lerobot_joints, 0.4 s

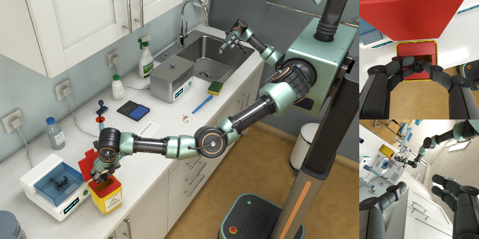R joints 21 18 96 113 -97 -103, 465 -105 374, -17 99 0, -63 -11 77, 44, tips 0 -31 145, 12 31 147, -12 30 147. L joints 39 53 45 50 -84 35, 533 678 182, 28 -4 -96, -34 -94 -6, 15, tips 0 16 144, 12 -16 145, -12 -17 146. Torso joints 889. Camera -75 1165 1142, 39 -63 -67, -84 -55 4
{"right_j1.pos": 21.3, "right_j2.pos": 18.3, "right_j3.pos": 96.3, "right_j4.pos": 112.8, "right_j5.pos": -96.8, "right_j6.pos": -102.6, "right_grip.pos": 35, "right_thumb_x.pos": 0.0, "right_thumb_y.pos": -31.1, "right_thumb_z.pos": 144.9, "right_index_x.pos": 11.5, "right_index_y.pos": 30.7, "right_index_z.pos": 146.7, "right_middle_x.pos": -11.5, "right_middle_y.pos": 30.2, "right_middle_z.pos": 146.6, "left_j1.pos": 38.8, "left_j2.pos": 52.8, "left_j3.pos": 45.2, "left_j4.pos": 49.8, "left_j5.pos": -84.4, "left_j6.pos": 35.1, "left_grip.pos": 12, "left_thumb_x.pos": 0.0, "left_thumb_y.pos": 15.8, "left_thumb_z.pos": 144.3, "left_index_x.pos": 11.5, "left_index_y.pos": -16.3, "left_index_z.pos": 145.4, "left_middle_x.pos": -11.5, "left_middle_y.pos": -16.7, "left_middle_z.pos": 145.9, "t1.pos": 889.1}

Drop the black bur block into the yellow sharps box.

{"right_j1.pos": 21.3, "right_j2.pos": 18.3, "right_j3.pos": 96.3, "right_j4.pos": 112.9, "right_j5.pos": -96.8, "right_j6.pos": -102.6, "right_grip.pos": 35, "right_thumb_x.pos": 0.0, "right_thumb_y.pos": -31.6, "right_thumb_z.pos": 145.7, "right_index_x.pos": 11.5, "right_index_y.pos": 30.5, "right_index_z.pos": 146.7, "right_middle_x.pos": -11.5, "right_middle_y.pos": 30.5, "right_middle_z.pos": 146.7, "left_j1.pos": 39.1, "left_j2.pos": 50.8, "left_j3.pos": 40.3, "left_j4.pos": 48.5, "left_j5.pos": -80.3, "left_j6.pos": 32.4, "left_grip.pos": 1, "left_thumb_x.pos": 0.0, "left_thumb_y.pos": -5.4, "left_thumb_z.pos": 134.3, "left_index_x.pos": 11.5, "left_index_y.pos": 1.4, "left_index_z.pos": 137.7, "left_middle_x.pos": -11.5, "left_middle_y.pos": 2.0, "left_middle_z.pos": 138.1, "t1.pos": 889.1}
